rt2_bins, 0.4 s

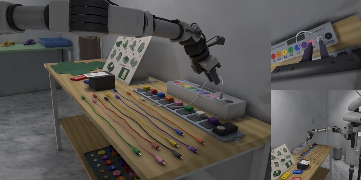R 1011 17 139, 60 18 -78, 16 -98 -11, 22. Base. Camera 536 -773 368, 20 93 -30, 98 -21 0

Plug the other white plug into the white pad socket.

0 101 144 142 147 172 97 205 128 128 128
